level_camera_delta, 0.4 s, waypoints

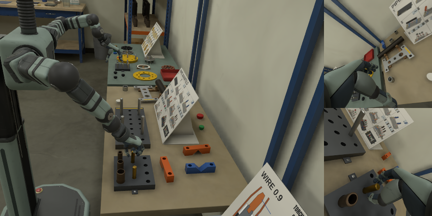R -65 736 961, 0 100 0, 92 0 40, 28, tips 12 19 104, 20 59 106, 5 59 105, -8 34 56. L -255 555 1660, 0 100 0, -83 0 -56, 81, tips 13 10 103, 18 -89 104, 3 -89 105, -11 -90 102. Base. Camera 808, 4 46 89, 100 -8 0

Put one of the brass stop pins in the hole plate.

R501500498500500500487t500506500i500490499m500493500r500500500 L500500500 B500500500
